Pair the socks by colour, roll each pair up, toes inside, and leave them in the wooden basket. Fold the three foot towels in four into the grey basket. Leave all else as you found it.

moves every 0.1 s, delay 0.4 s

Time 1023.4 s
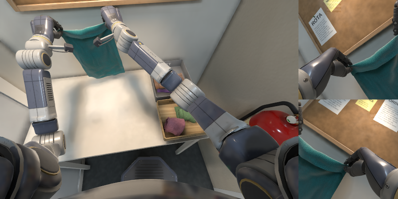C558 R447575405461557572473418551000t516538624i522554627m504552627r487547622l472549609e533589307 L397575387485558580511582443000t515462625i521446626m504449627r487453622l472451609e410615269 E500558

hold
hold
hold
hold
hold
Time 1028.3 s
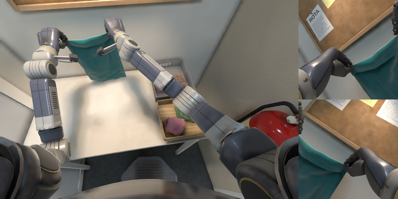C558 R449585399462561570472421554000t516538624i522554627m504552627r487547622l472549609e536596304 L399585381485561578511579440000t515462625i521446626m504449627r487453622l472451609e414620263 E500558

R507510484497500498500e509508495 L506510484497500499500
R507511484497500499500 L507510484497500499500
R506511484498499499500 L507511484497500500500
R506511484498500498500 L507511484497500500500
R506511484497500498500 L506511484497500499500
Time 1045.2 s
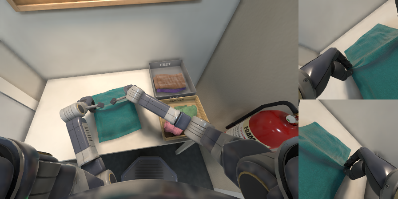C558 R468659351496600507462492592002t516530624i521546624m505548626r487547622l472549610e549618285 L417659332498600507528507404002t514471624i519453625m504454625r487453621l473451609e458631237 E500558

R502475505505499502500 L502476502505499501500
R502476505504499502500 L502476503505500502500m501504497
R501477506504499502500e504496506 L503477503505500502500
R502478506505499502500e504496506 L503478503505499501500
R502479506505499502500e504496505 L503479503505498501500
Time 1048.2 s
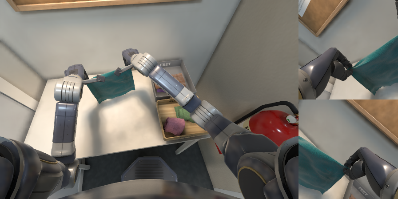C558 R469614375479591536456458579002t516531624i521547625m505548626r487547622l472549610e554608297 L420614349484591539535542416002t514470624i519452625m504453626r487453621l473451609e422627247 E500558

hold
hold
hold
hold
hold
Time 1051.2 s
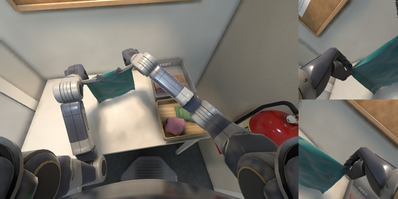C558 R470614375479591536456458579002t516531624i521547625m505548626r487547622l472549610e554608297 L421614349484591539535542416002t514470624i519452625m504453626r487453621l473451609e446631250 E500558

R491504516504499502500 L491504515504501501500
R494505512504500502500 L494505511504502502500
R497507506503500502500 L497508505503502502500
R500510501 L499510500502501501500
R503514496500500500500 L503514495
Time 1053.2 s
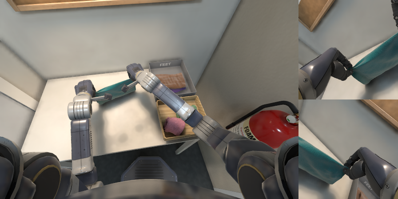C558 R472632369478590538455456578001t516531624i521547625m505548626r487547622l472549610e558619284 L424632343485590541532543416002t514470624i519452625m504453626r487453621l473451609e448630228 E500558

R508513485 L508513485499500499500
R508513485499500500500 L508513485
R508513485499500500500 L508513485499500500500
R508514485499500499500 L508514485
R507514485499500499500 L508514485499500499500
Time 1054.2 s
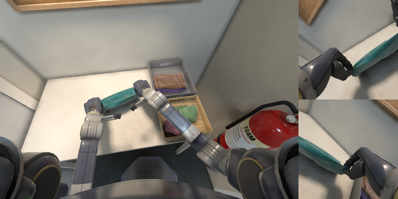C558 R481647352479591535454460579001t516531624i521547625m505548626r487547622l472549610e561629262 L433647326486592537533540414002t514470624i519452625m504453626r487453621l473451609e448623207 E500558

R508513486 L507514486498500500500
R507514485498500499500 L507514485498501500500
R507514485 L507514485498501499500
R508514486499500499500 L508514486
R507515487 L507515487
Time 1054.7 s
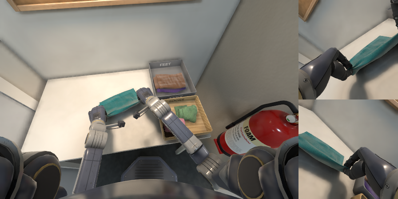C558 R486655345481593531453463580001t516531624i521547625m505548626r487547622l472549610e559631250 L438655319487593534533536413002t514470624i519452625m504453625r487453621l473451609e450618199 E500558

R507515487 L507515487
R507514487 L507514488
R506513489e487496480 L506512489
R504511492e490496486 L504510491
R503507494 L503507494e506496498
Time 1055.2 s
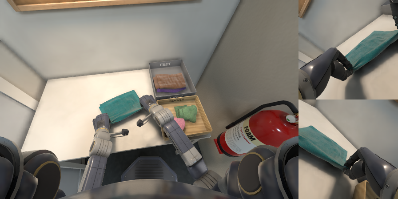C558 R489662338482594529453466581001t516531624i521547625m505548626r487547622l472549610e553631236 L441662312488594532533534412002t514470624i519452625m504453625r487453621l473451609e454614194 E500558

L502504497e502499499
hold
hold
hold
hold
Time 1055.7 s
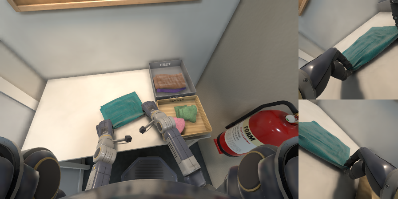C558 R492670332482594529453466581001t516531624i521547625m505548626r487547622l472549610e547630227 L444669306488594532533534412002t514470624i519452625m504453625r487453621l473451609e460610191 E500558

hold
R499499500 L499499500
hold
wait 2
Rt500513496i499495498m499498498r500504500l499503500 Lt502486496i501506497m500501498r500496501l499497500
Rt499504499i500508501m499510500r499513501l498511501 Lt502496499i502490502m499489500r500489501l498490501
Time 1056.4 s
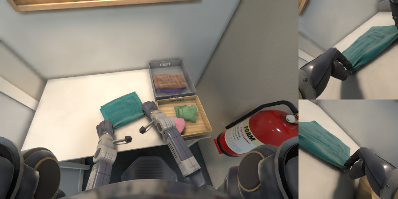C558 R492670332482594529453466581001t516531624i521547625m505548626r487547622l472549610e547630227 L444670306488594532533534412002t514470624i519452625m504453625r487453621l473451609e460610191 E500558

Rt499495500i500519501m499516500r498523502l499517500 Lt501504501i501482502m499476503r500480500l499479500
Rt499492501i500521501m500518500r500515500l501518500 Lt501507501i500478501m500482501r500481500
Rt499491501i500516500m500514500r502508499l502510499 Lt500508501i500483498m500488499l501490499
Rr502505498l501507499 Lt500504500i500491498r500494500l501494500
Rt500499500i500502500 Li500497500l501496500
Rr500503500
hold
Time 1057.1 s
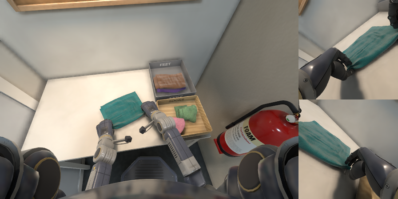C558 R492670332482594529453466581015t515530624i521560626m504560626r486564623l471563610e547630227 L444669306488594532533534412017t515471624i521442627m503436627r487438622l471436610e460610191 E500558

Li500501500
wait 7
R502499496499501500500t500495500i500505500m500505500r500505500l500505500 L502499495499501500500t500506500i500494500m500494500r500494500l500494500
R505498492498501499500t500493500i500507500m500507500r500507500l500507500 L504498492498502500500t500507500i500493500m500493500r500493500l500493500
R505496490498502499500 L505496490498504499500
R504494491498503498500 L504494491498505499500
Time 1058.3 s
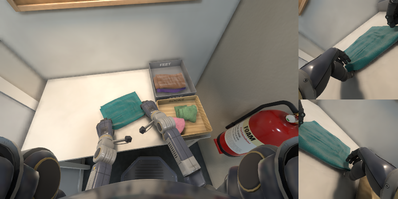C558 R492670332482594529453466581032t515523625i521571626m504571626r488571622l472573609e547630227 L444670306488594532533534412032t515477624i521430626m504430625r487429622l473427609e460610191 E500558

R502491495497502498500 L501491495496503499500
R500489499495500498500 L500489499495501499500
R500486502495500497500 L500486502495500498500
R500483503495500497500 L500484503495500498500
R499482503495500498500 L500481503495500499500
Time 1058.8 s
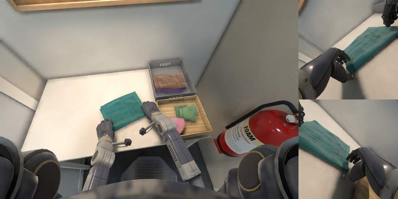C558 R494668329485595527455469584045t515517625i521577626m504578626r488578622l472579609e545628223 L446668303491595529528531409045t515484624i521423626m504423625r487422622l473420609e454608188 E500558

R499481503496500498500 L499481503495500499500
R499484503497500498500 L498484503496500499500
R498488502498500499500 L499488503
R499493501 L499493502499500500500
hold
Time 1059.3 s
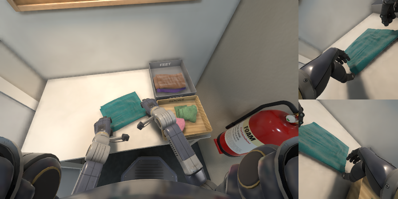C558 R494661329489598519454478586046t515517625i521578626m504578626r488578622l472580609e550631231 L446661303494598521528522407046t515484624i521423626m504423625r487422622l473420609e445611190 E500558

hold
hold
R500499499 L499499503500503500500
R500499499499501500500 L498498507500506500500
R500499499499502499500 L496497512499508500500
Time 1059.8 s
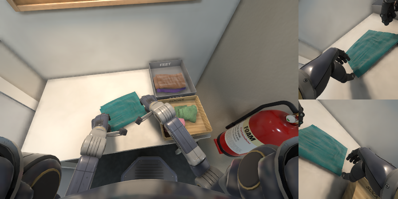C558 R493655330491598515453483587046t515517625i521578626m504578626r488578622l472580609e556632241 L445655304495599516528517406046t515484624i521423626m504423625r487422622l473420609e443613193 E500558

R500499499500503499500 L495498515499510500500
R500498499500504500500 L495497517499512500500
R500498499499504500500 L495497517499513500500e489512522
R500498499499504500500 L495497518499514500500
R500499499499504500500 L496497518499514500500
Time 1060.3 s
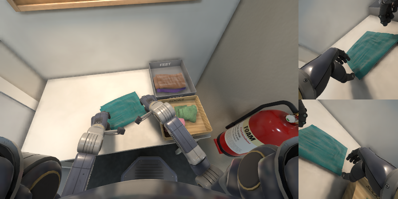C558 R494655330492599514455484588046t515517625i521578626m504578626r488578622l472580609e557632242 L444654308496599515521516404046t515484624i521423626m504423625r487422622l473420609e440616197 E500558

R500499498499503499500 L497498517499513500500
R500498498499503499500 L497498516499513501500
R500498498499504500500 L497498516499514501500
R500499499499504500500 L497498515499514500500
R500499499500504500500 L497499514499513500500
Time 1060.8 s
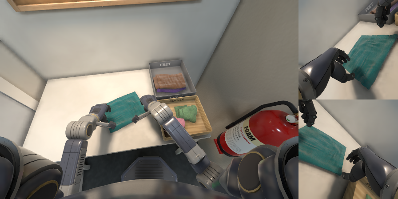C558 R493654330493599514461485591046t515517625i521578626m504578626r488578622l472580609e558631244 L442653317500599514499514401046t515484624i521423626m504423625r487422622l473420609e437623209 E500558

R500499498500504499500 L498499514499513500500
R500499498499504500500 L498499514499514500500
R500500498499504500500 L498499513499514501500
R500500499499504500500 L499500512499513501500
R500499498499504500500 L500500511499513501500
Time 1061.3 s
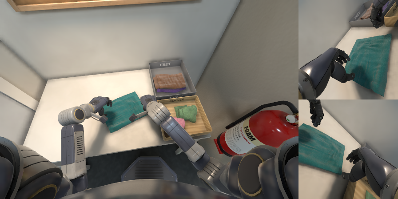C558 R493654330495599513468487594046t515517625i521578626m504578626r488578622l472580609e559631248 L440653326503599511471511405046t515484624i521423626m504423625r487422622l473420609e443630226 E500558

R500500498500505499500 L501500511500513501500
R499500498500505499500 L502501512500514501500
R498500497499505500500 L503502512499514501500
R498500498499505500500 L504502512499513501500
R498500498500504500500 L506502511499513501500
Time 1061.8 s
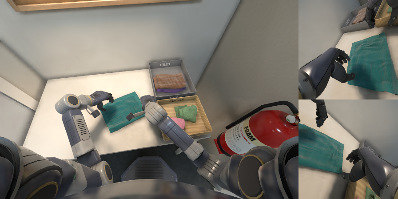C558 R493654329496599511475489596046t515517625i521578626m504578626r488578622l472580609e560631251 L439653334505600507448509415046t515484624i521423626m504423625r487422622l473420609e453631246 E500558

R498500497500504500500 L507502510499513501500
R498500497499505500500 L507502510500513501500
R497500497499505500500 L508503510500514501500
R497501497499505500500 L509504510499514501500
R497501498500505500500 L509504509499513501500
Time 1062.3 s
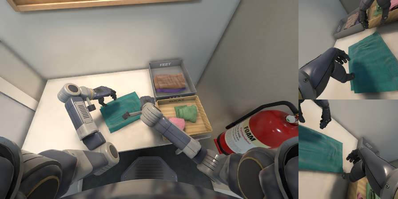C558 R492654328498599510484489598046t515517625i521578626m504578626r488578622l472580609e560630255 L441654340505600505429507430046t515484624i521423626m504423625r487422622l473420609e456628262 E500558

R497500498500505500500 L510504508500512501500e502492517
R498500497499504500500 L509504507500511501500
R499501497499503500500 L508503505500509501500
R499501498500502500500 L505502503500506501500
L503500501500503500500
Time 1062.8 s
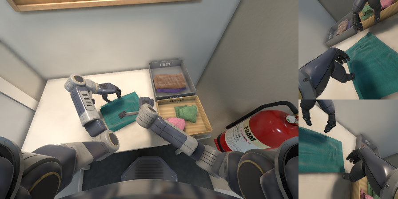C558 R491655327499600509493491599046t515517625i521578626m504578626r488578622l472580609e559629259 L445656346505600502413505451046t515484624i521423626m504423625r487422622l473420609e455625273 E500558

hold
R500499499
L501499499500500500500
hold
hold
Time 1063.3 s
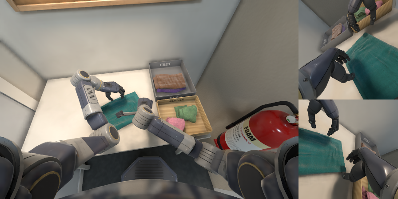C558 R489655326499600509499491600046t515517625i521578626m504578626r488578622l472580609e558629262 L448658349503600501406503466046t515484624i521423626m504423625r487422622l473420609e455622278 E500558

L501500499
hold
hold
L501499499
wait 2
Le496501500
Le490503497
Le485504495
Le484503495
Le485503495
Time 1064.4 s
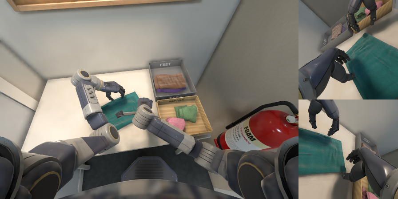C558 R489655326499600509499491600046t515517625i521578626m504578626r488578622l472580609e558629262 L449658349504600501406504466046t515484624i521423626m504423625r487422622l473420609e455622278 E500558

Le485503496
Le484502496
Le485501496
R500500499500501500500 Le487501497
R498500498500503500500 L501500499
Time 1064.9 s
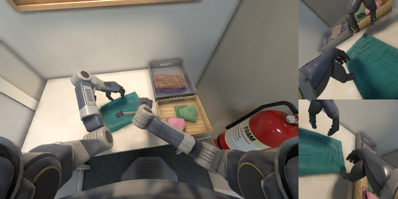C558 R489655326499600509499491600046t515517625i521578626m504578626r488578622l472580609e558629262 L449658349503600501406503466046t515484624i521423626m504423625r487422622l473420609e449624275 E500558

R495499497500504500500 L502501499500501500500
R493500497499506500500 L503501499e497499500
R492501497499507500500 L503501500
R491501497500508500500 L503502500500501500500
R490502496500509500500 L504503499
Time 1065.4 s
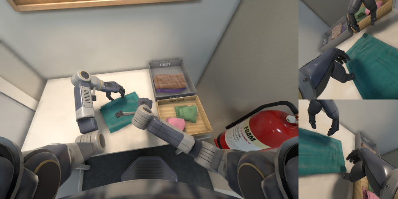C558 R489655326500600509501491600046t515517625i521578626m504578626r488578622l472580609e558629263 L449658349503600501406503466046t515484624i521423626m504423625r487422622l473420609e442625273 E500558

R491502496499509500500 L503503499
R491502496499508500500 L503503499500501500500
R491503496500509500500 L503502500
R490504496500509500500 L502502500
R490503496500509500500 L501503499500501500500
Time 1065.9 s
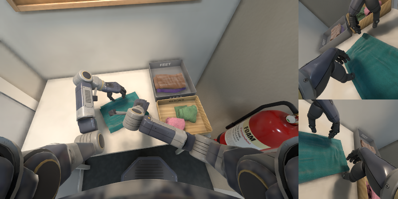C558 R484656325501600508515492599046t515517625i521578626m504578626r488578622l472580609e553626270 L450660349503600500405503468046t515484624i521423626m504423625r487422622l473420609e441625273 E500558

R491503496499508500500 L501503498
R490504496499508501500 L501502499
R489505496499509501500 L501502499
R489506496499509501500 L500502499
R490507496499509500500 L500503499
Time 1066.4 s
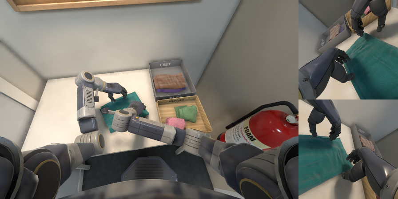C558 R479658323502600507530493595046t515517625i521578626m504578626r488578622l472580609e544623276 L451661350504600500405503469046t515484624i521423626m504423625r487422622l473420609e441625273 E500558

R490508496499508500500 L501504499
R492509497499508501500 L501504499
R495509498499509501500 L501504499
R497510498500507501500 L501505499
R499511498 L501508499
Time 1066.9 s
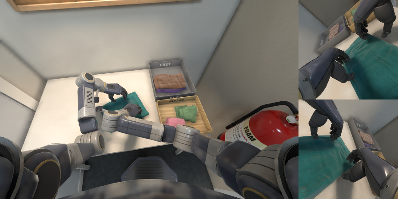C558 R473661321502600504545495589046t515517625i521578626m504578626r488578622l472580609e535620279 L451663350504600500405503470046t515484624i521423626m504423625r487422622l473420609e442625272 E500558

R501512499500501500500 L501510499
R501512499e499499502 L501512499
R501511499 L501512499
R501509500 L501510499
R501507499 L501507499
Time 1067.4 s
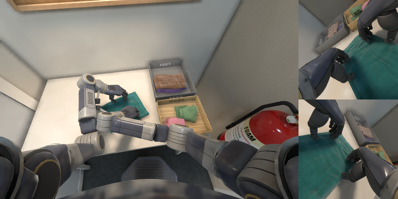C558 R469667320502600503558497582046t515517625i521578626m504578626r488578622l472580609e529618278 L452667350504600500405504470046t515484624i521423626m504423625r487422622l473420609e442625272 E500558

R501505499
Rt501498500i500500499 L500504499
Rm501500500 L500504499500500500500m501499500
hold
hold
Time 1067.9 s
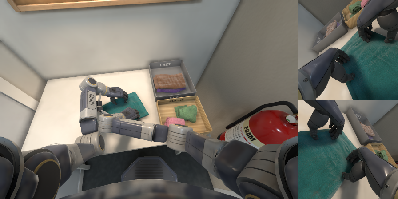C558 R469672321502600503558497581045t515517624i521578626m504578625r488578622l472580609e529618279 L451672350504600500405504470046t515484624i521423626m504423625r487422622l473420609e442625272 E500558

Rt501504500i500496500m500495500r500495500l500494500 Lt500495501i500505500m500504501r500506500l500504500
hold
Rm500495500r500495500l501494500 Lt500495500i500506500m500505500r500506500l500504500
Rt501504500i500496500m500495500r500494500l500494500 Lt500494500i500506500m500506500r500506500l500504500
Rm500495500l500495500 Li500506500r500506500l500504500
Ri500496500m500495500r500494500l500495500 Lt500493500i500507500m500505500r500506500l500504500
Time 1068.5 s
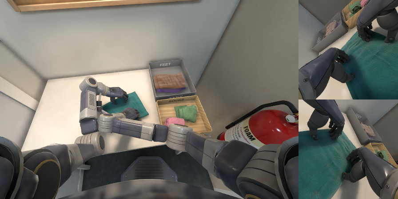C558 R469672321501600503558497581045t514517624i521578625m504577625r488578622l472579609e528618279 L451672350503600501405503470046t515484624i521423626m504423625r487422622l473420609e441625272 E500558

Rt501499500i500496500m500495500r500494500l500495500 Lt500498499i500507499m500506499r500506499l500505500
Ri500496500m500495500r500494500l500495500 Li500508499r500506499l500505500
Ri500496500m500495500r500494500l500495500 Li500507499m500505500r500506500l500505500
Ri500496501m500495500r500494499l500495500 Lm500504500r500505500l500505500
Ri500496500m500495500r500493499l500495500 Li499505500m500504500r500505500l500505500
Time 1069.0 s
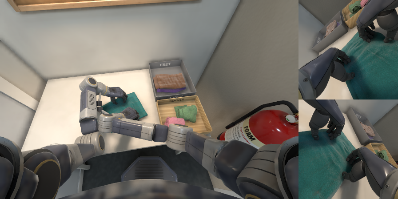C558 R469672321501600503558497581037t514519624i521572625m504570625r488569622l472569609e529618279 L451672350503600501405503470035t515481625i521431626m504431626r487434622l473428609e441625272 E500558

Ri500495500m500494500r500494499l500495500 Li499505500m499505500r500506500l500506500
Ri500493500m500494500r500494500l500495500 Li500506500l500506500
Rm500494500r500494500l500495500 Li500507499m500505500r501505500l500506500
Ri500493499m500494499r500494500l500495500 Li500508499m500505500r501506500l500506500
Ri500492499m500494499r500493499l501495500 Li499508499m500505500r500506500l500506500
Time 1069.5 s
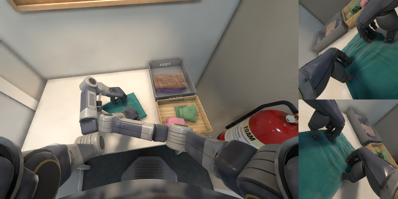C558 R469672321501600503558497581033t514517624i521567626m504565626r488561622l472561609e528618279 L451672350503600501405503470030t515482624i522438625m505437625r487441622l472435609e441625272 E500558

Rm500494499r500493499l501495500 Li499508499m500505500l500506500
Ri499494500m500495500r500494499 Li499509498m500505500l500506500
Ri499494500m500495500l500498500 Lm500506500
Ri499492499m500495500 Lm500506499
Ri500491498m500494500 Lt500494500i500503499
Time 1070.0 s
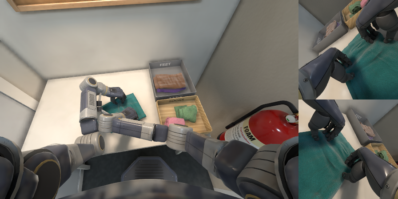C558 R469672322501600503558496581027t514517624i522560626m504558626r487554623l472553609e528618279 L452672350503600501405503470024t515483624i522443626m504443625r488450622l472445610e441625272 E500558

Rt501511500i500493498m500497499 Lt501487499i500505498m500501499
Rt502518498i499492497m500496497 Lt501481497i499509497m500503498
Rt502524496i499490496m500494497 Lt502476495i498511496m501505498
Rt502521495i499490495m500493497 Lt502479495m501506498
Ri499490496
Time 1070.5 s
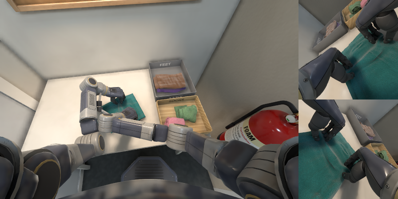C558 R469672322501600504558496581019t514517624i521552626m505552626r487547622l473549609e528618279 L452672350503600501405503470016t515482624i521451625m504450625r487453622l472451610e441625272 E500558

Rm500494498 Lt502481495
Rt501517496 Lm500505498
Rt501518495m500494498
Ri497491496 Lt502480495
Rt502519495 Lm500505498
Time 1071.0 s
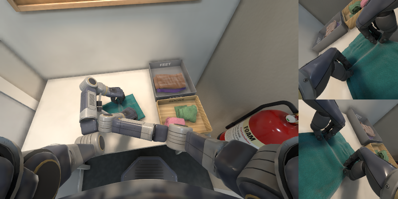C558 R469672321501600503558497581004t515529624i522548625m504549625r487548622l473549609e528618279 L452672350503600501405503470006t514474624i519453624m505452625r487453622l472452610e442625272 E500558

Rt502519495
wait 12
R503500497 L500499500
R503494497500499499500 L500494500500499499500
R503488498 L500486500
R503481499501499499500 L500479500501499499500
R504476500501498499500 L501475500502498498500t503480494
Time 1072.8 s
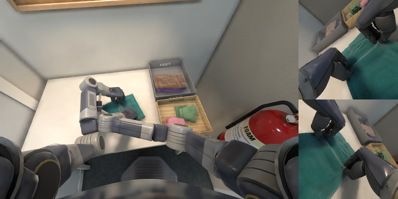C558 R469672322501600503558497581003t514529624i521548625m503548626r487548622l473549609e528618279 L452672350503600500405503470005t514473624i519453624m504453625r487453622l472452610e442626272 E500558

R505475501502498498500m502494497 L502474500501498498500
R505476502502498498500 L502474501501498498500m501506497
R505477503502498498500 L502475502501498498500
R506477505503498498500 L504475503501497497500
R508477505503498499500 L506475504502497497500
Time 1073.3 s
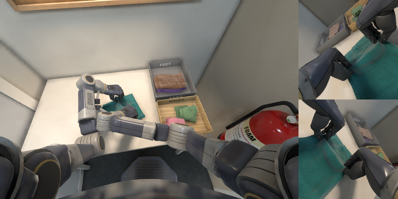C558 R470664321502600504556495583003t514530624i521548625m503548626r487548622l473549609e530618280 L452664349506600501406506468004t514472624i519453624m504453626r487453622l472452610e442626271 E500558

R510477506503498499500 L507476504502497497500
R511477507503497498500e507496509 L507476505501497497500
R512478507503497498500 L508477506501497497500
R512479508503498498500 L509479507501497496500
R512480508503498498500 L509479507502497496500
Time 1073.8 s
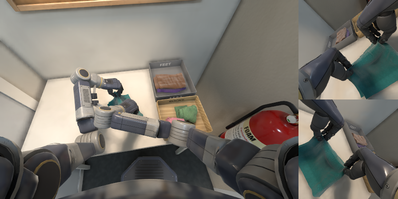C558 R473651324505599509553490584003t515530624i521548625m505548626r487547622l473549609e532617282 L454651351510599504408511464004t514472624i519453624m504452626r487453622l472452610e442625273 E500558

R513481508503497498500 L508480507502497497500t503481495
R513482508503496498500 L509481506502496497500
R513482509503496498500 L509481506502496497500
R514482510504495499500 L509482507502495497500
R515483511504495499500 L510484507502495497500
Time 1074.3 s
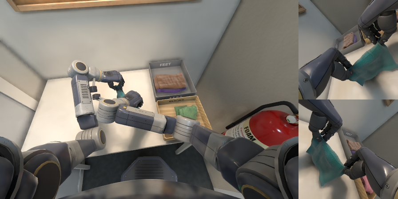C558 R479639329508599515548483586003t515530624i521548625m505549626r487547622l473549609e535616286 L458639355516598507411518459004t514472624i519453624m504452626r487453622l472452610e443623276 E500558

R515484511503495498500 L511484507502495497500
R515485511503495498500e516497506 L511484508502495497500
R515486511504495499500 L510486508502496497500
R515488511503495499500 L509488507502496497500
R512491508502496499500 L508490505501497498500
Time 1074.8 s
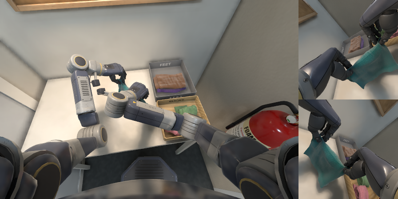C558 R486629335509597522540476588003t515531624i521548625m505549626r487547622l473549609e542615288 L463629359521597512416524452004t513472624i519453624m504452626r487453622l472452610e444622279 E500558

R509493506502498499500 L506493503501498498500
L503496501
hold
hold
R501500499
